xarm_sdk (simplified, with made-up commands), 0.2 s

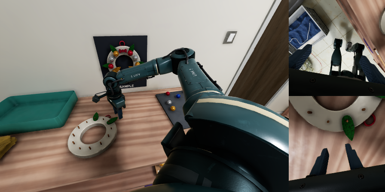R 461 -292 96, 1 0 -100, 98 -19 1, 39. L 362 206 346, 0 0 -100, 0 -100 0, 110. Base. Head -50 35. Camera 86 -67 508, 53 -63 -57, -77 -64 0
right.set_servo_cartesian([460.7, -292.1, 95.6, 179.6, 0.0, 79.1])
right.set_gripper_position(300)
left.set_servo_cartesian([362.0, 206.4, 346.2, 179.9, 0.0, 0.0])
left.set_gripper_position(850)
base.move(0.0, 0.0, 0.0)
head.move(-50.1, 35.1)

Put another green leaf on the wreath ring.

right.set_servo_cartesian([418.9, -332.3, 96.6, 179.9, 0.3, 75.6])
left.set_servo_cartesian([362.0, 206.2, 346.3, 180.0, 0.0, 0.0])
base.move(-0.1, 0.0, 0.0)
